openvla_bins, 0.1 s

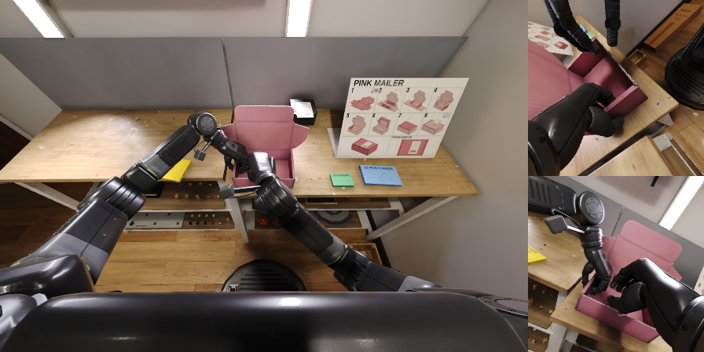R -45 -18 575, -28 17 94, -1 -98 18, 14, tips 15 32 125, 21 61 125, 4 62 125, -13 62 122, -28 64 109. L -109 -26 700, -10 55 83, -99 -14 -2, 10, tips 16 -36 124, 23 -62 125, 5 -61 124, -13 -59 121, -27 -59 109. Base. Head 0 54. Camera 586, 0 -56 -83

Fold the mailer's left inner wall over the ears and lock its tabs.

136 126 128 122 127 116 65 128 126 128 128 130 128 128 130 128 128 130 128 128 130 128 128 121 117 127 133 118 37 128 129 127 128 128 128 128 128 128 128 128 128 128 128 128 128 128 128 128 128
